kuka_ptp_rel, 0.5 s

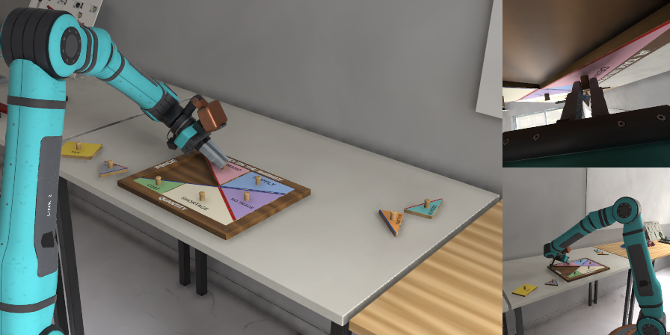R joints -41 14 111 -56 75 122, 667 283 37, 45 -67 -59, 83 56 0, 12. Base. Camera -124 -1105 776, 48 76 -43, 85 -53 1

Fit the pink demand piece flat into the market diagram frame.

PTP_REL {A1 0.14, A2 0.29, A3 -0.11, A4 -0.03, A5 -0.10, A6 0.00}
GRIP(30.5)
